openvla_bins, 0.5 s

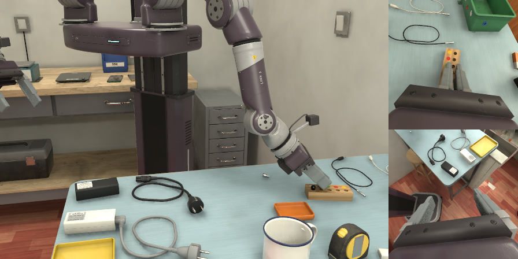R -455 -69 949, 59 81 -8, -38 19 -90, 94. L 318 126 897, 73 65 19, -6 34 -94, 10. Camera 467, 0 -94 -33

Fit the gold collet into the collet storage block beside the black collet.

128 128 128 128 128 128 255 128 132 130 128 128 128 1
